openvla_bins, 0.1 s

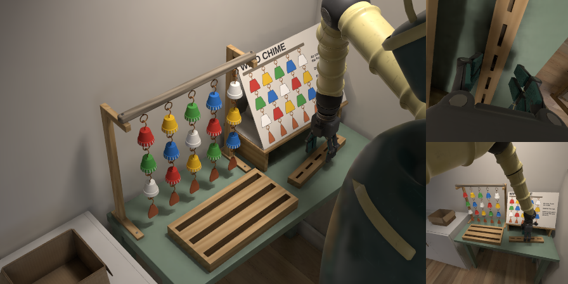R 369 29 2008, 0 76 65, 77 41 -49, 66. Camera 1403, 1 -75 -66

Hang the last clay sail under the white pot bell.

127 133 134 128 128 128 150
